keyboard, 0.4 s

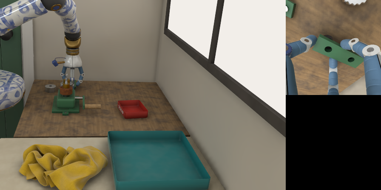R -292 557 1560, 1 100 0, -18 0 98, 45, tips 0 -42 146, 20 12 146, -22 13 146. Base. Camera 586, 3 35 94, 100 -8 0

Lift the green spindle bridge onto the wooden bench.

> z8 thumb 0 -9 1 index 16 6 5 middle -14 5 4
